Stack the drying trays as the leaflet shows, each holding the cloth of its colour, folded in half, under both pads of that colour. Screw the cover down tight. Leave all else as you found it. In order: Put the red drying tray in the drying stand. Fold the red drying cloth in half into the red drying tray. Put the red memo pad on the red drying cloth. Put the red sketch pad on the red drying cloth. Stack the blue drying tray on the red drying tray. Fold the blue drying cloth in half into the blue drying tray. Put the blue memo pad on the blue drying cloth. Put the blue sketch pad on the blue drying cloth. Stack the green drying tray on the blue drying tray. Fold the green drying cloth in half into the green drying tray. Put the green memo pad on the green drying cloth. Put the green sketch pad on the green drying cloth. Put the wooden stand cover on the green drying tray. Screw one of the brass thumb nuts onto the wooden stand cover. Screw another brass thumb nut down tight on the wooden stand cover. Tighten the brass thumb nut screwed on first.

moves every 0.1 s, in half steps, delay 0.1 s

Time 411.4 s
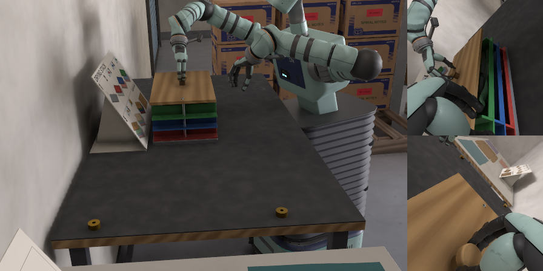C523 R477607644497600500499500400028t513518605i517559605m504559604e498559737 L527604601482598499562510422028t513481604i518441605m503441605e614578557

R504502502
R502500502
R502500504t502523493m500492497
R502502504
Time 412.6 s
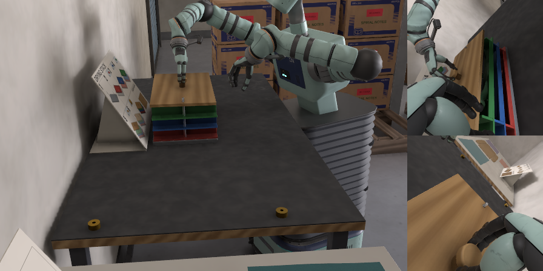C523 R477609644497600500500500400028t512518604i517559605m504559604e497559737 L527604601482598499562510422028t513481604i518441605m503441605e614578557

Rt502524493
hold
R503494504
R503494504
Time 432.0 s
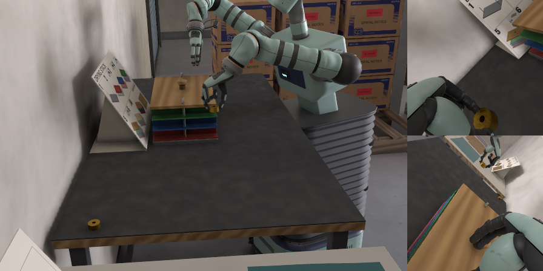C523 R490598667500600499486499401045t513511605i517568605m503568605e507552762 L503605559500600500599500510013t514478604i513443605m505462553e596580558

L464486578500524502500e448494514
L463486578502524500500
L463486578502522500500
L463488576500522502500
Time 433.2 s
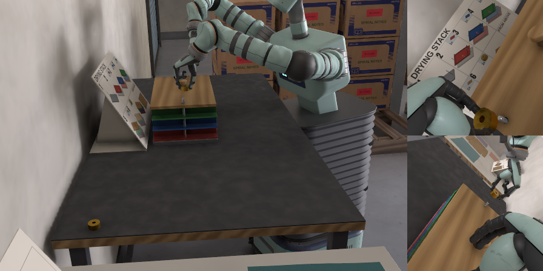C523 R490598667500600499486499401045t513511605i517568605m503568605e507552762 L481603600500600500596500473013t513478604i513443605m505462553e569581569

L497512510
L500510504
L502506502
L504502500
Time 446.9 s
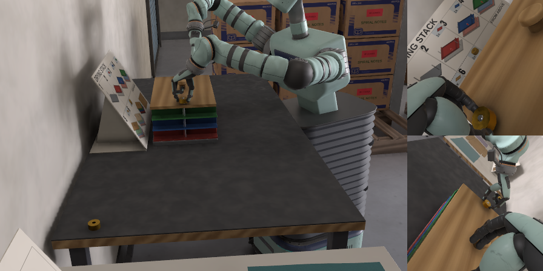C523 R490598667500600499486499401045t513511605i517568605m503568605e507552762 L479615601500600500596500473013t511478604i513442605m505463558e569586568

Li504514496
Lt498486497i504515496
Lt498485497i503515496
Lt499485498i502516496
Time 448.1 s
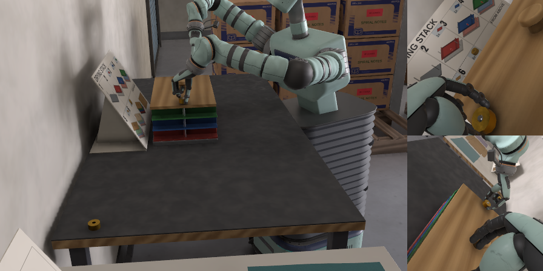C523 R490598667500600499486499401045t513511605i517568605m503568605e507552762 L479615601500600500596500473010t498476604i527444605m505463558e569586568

Lt513506500i487496500
Lt509499499i493502499
Lt505490498i498510498
Lt502485497i500515497
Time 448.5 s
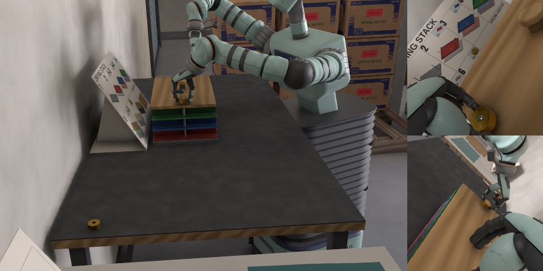C523 R490598667500600499486499401045t513511605i517568605m503568605e507552762 L479615601500600500596500473017t512481604i513440605m505463558e569586568

Lt498487497i501515497
Li502514497
Lt498487497i503514496m500500501
Lt498487497i504514496
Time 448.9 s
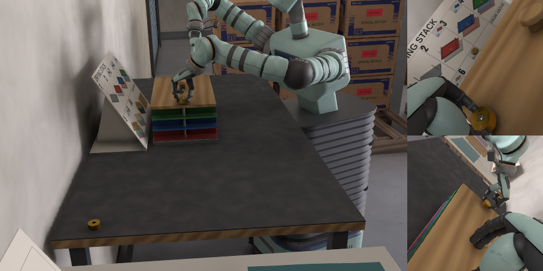C523 R490598667500600499486499401045t513511605i517568605m503568605e507552762 L479615601500600500596500473012t510477604i513443605m505463558e569586568

Lt498486497i505514496
Lt498485497i505515496
Lt499485498i503516496
Lt500485498i501516496
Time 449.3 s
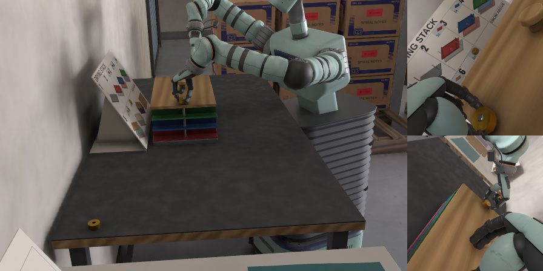C523 R490598667500600499486499401045t513511605i517568605m503568605e507552762 L479615601500600500596500473008t503474603i521444605m505463559e569586568

Lt502486498i499516496
Lt497500500i503504499
Lt496504500i503502499
Lt496505500i504500499
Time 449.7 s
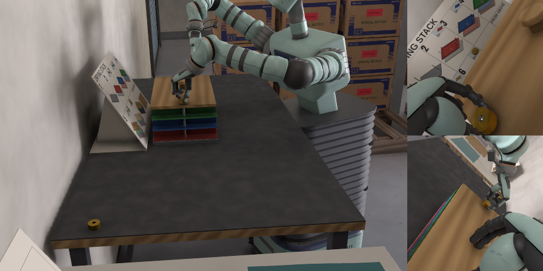C523 R490598667500600499486499401045t513511605i517568605m503568605e507552762 L479615601500600500596500473005t498472603i527445605m505463559e569586568

Lt499505501i500498500
Lt505507501i494495500
Lt512508500i488494500
Lt515506500i486495500
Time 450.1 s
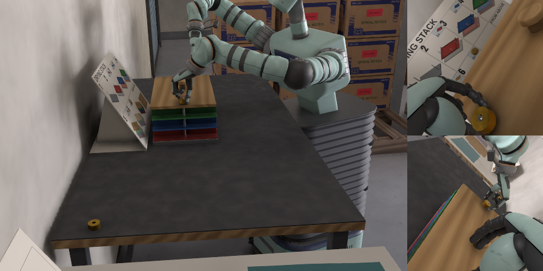C523 R490598667500600499486499401045t513511605i517568605m503568605e507552762 L479615601500600500596500473015t502479604i522441605m505463559e569586568

Lt511502499i490500499
Lt506494499i496507499
Lt503487498i500513498
Lt501486497i501515497
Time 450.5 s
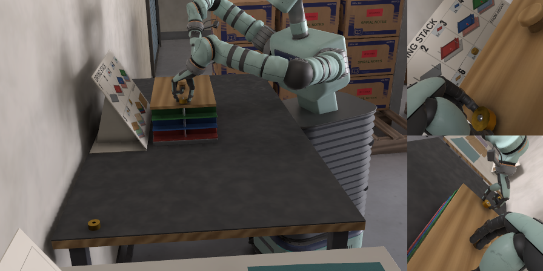C523 R490598667500600499486499401045t513511605i517568605m503568605e507552762 L479615601500600500596500473014t512478604i513442605m505463559e569586568

Lt498487497i502514497
hold
Lt498487497i504514496
Lt498486497
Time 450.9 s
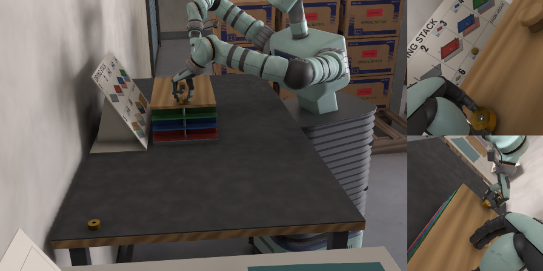C523 R490598667500600499486499401045t513511605i517568605m503568605e507552762 L479615601500600500596500473012t510477604i514442605m505463559e569586568

Lt498486497i505515496
Lt499485498
Lt499485498i502516496
Lt501485498i500516496
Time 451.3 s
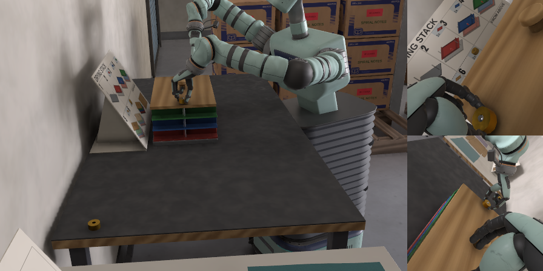C523 R490598667500600499486499401045t513511605i517568605m503568605e507552762 L479615601500600500596500473007t502473604i522444606m505463559e569586568

Li498516496
Lt497502500i503503499
Lt496505500i504500499
Lt497506500i502499499
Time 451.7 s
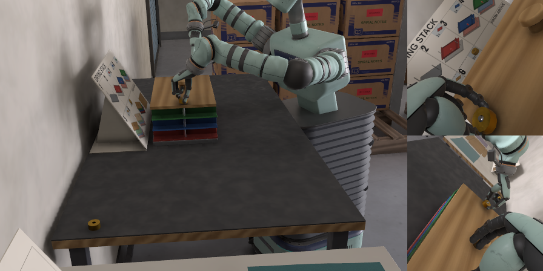C523 R490598667500600499486499401045t513511605i517568605m503568605e507552762 L479615601500600500596500473005t498472603i527445605m505463559e569586568

Lt502507501i497496500
Lt510508501i491494500
Lt514507500i486494500
Lt513504500i488498500
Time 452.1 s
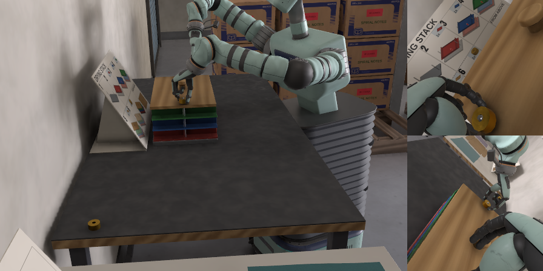C523 R490598667500600499486499401045t513511605i517568605m503568605e507552762 L479615601500600500596500473017t505480604i519439605m505463559e569586568

Lt507497499i493504499
Lt504490498i499511498
Lt502485497i501515497
Lt499487497i502514497
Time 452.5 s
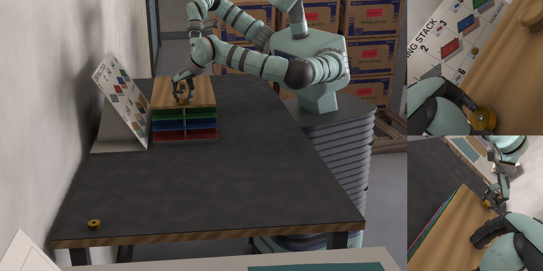C523 R490598667500600499486499401045t513511605i517568605m503568605e507552762 L479615601500600500596500473013t512478604i513442605m505463559e569586568

Lt498488497
Lt498487497i503514496
Lt498487497i504514496
Lt498486497i505515496
Lt498485497i504515496
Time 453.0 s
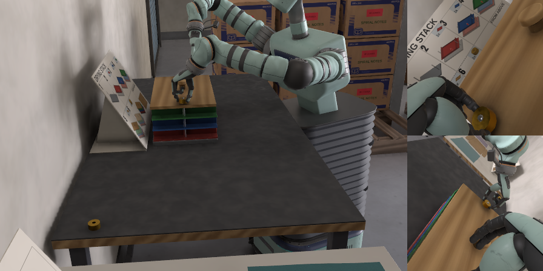C523 R490598667500600499486499401045t513511605i517568605m503568605e507552762 L479615601500600500596500473011t508476604i516443605m505463559e569586568

Lt499485498i502516496
Lt501485498i500516496
Li499516496
Lt497501500i503504499
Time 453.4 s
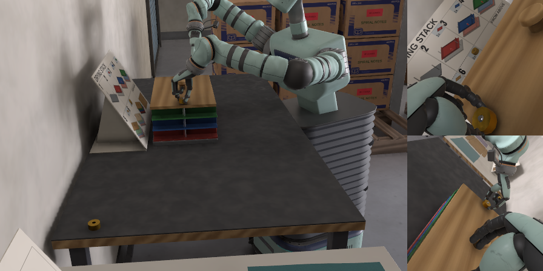C523 R490598667500600499486499401045t513511605i517568605m503568605e507552762 L479615601500600500596500473004t500471603i524445606m505463559e569586568

Lt496504501i504501500
Lt496505501
Lt500506500i499498499
Lt507507500i493495499
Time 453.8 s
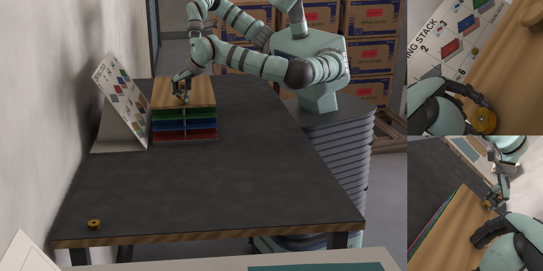C523 R490598667500600499486499401045t513511605i517568605m503568605e507552762 L479615601500600500596500473008t496474604i528445606m505463559e569586568

L502498500t513508500i487493500
Lt514506500i486495500
Lt510500499i491501499
Lt505492498i497509498
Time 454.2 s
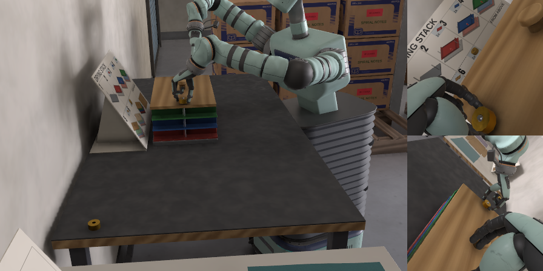C523 R490598667500600499486499401045t513511605i517568605m503568605e507552762 L479615601500600500596500473019t510482604i514438605m505463559e569586568

Lt502486497i500514497
Lt499487497i502515497
hold
Lt498488497i503513497
